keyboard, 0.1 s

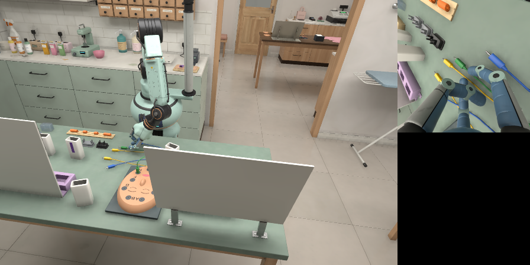R -310 718 1000, -64 76 8, 76 65 -10, 26, tips 0 29 102, 15 9 146, -15 8 146. Base. Camera 755, 2 54 84, 100 -4 0

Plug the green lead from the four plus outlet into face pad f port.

> a3 f3 w1
